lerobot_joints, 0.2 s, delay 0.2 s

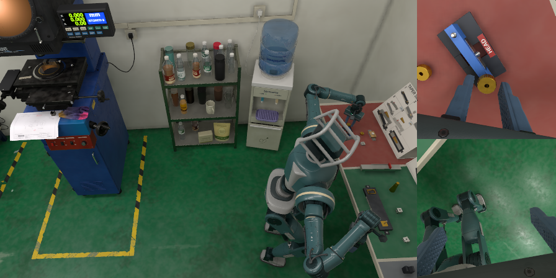R joints 13 94 25 135 -58 112 -116, 243 -332 212, 0 1 -100, -21 -98 -1, 110. L joints 54 106 -63 103 -83 81 -122, 294 565 57, 0 1 -100, -87 50 0, 33. Torso joints 337. Base. Camera -226 -1044 1654, -18 61 -77, 97 24 -3
{"right_j1.pos": 12.7, "right_j2.pos": 94.0, "right_j3.pos": 25.1, "right_j4.pos": 135.0, "right_j5.pos": -58.2, "right_j6.pos": 112.4, "right_j7.pos": -115.6, "right_grip.pos": 100, "left_j1.pos": 54.4, "left_j2.pos": 106.4, "left_j3.pos": -62.8, "left_j4.pos": 102.5, "left_j5.pos": -82.9, "left_j6.pos": 80.7, "left_j7.pos": -121.8, "left_grip.pos": 30, "t1.pos": 336.9, "forward.pos": 0.0, "left.pos": 0.0, "turn_left.pos": 0.0}

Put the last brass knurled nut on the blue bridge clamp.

{"right_j1.pos": 12.6, "right_j2.pos": 94.0, "right_j3.pos": 25.1, "right_j4.pos": 135.0, "right_j5.pos": -58.3, "right_j6.pos": 112.3, "right_j7.pos": -115.7, "right_grip.pos": 100, "left_j1.pos": 55.0, "left_j2.pos": 103.9, "left_j3.pos": -56.9, "left_j4.pos": 100.8, "left_j5.pos": -83.1, "left_j6.pos": 87.4, "left_j7.pos": -117.0, "left_grip.pos": 36, "t1.pos": 336.9, "forward.pos": -0.1, "left.pos": 0.1, "turn_left.pos": 0.0}
